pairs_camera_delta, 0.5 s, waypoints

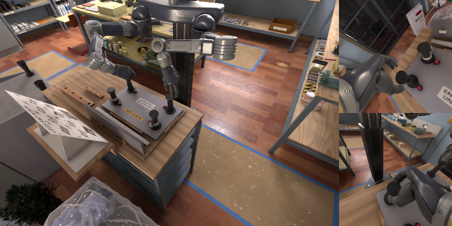R -264 -230 1027, 0 27 96, 99 -10 2, 41, tips 16 18 124, 24 74 125, 6 74 125, -10 43 56, -22 42 51. L 3 -108 868, 4 66 75, -48 -64 60, 59, tips 15 -10 125, 24 -83 126, 6 -84 125, -10 -41 66, -21 -40 59. Base. Camera 1605, -4 -67 -75

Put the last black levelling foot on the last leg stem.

R: position x=-1 y=+0 z=+1 rotation rx=+0.7 ry=+13.8 rz=+15.4 grip=-15 thumb thumb_x=+1 thumb_y=+11 thumb_z=-2 index index_x=-1 index_y=-6 index_z=-1 middle middle_x=+0 middle_y=-6 middle_z=-2 ring ring_x=+0 ring_y=+0 ring_z=+0 little little_x=+0 little_y=+0 little_z=+0 | L: position x=+0 y=+0 z=+0 rotation rx=+0.0 ry=+0.0 rz=+0.0 grip=+1 thumb thumb_x=+0 thumb_y=+0 thumb_z=+0 index index_x=+0 index_y=+0 index_z=+0 middle middle_x=+0 middle_y=+0 middle_z=+0 ring ring_x=+0 ring_y=+0 ring_z=+0 little little_x=+0 little_y=+0 little_z=+0 | base forward=+0 left=+0 turn_left=+0.0
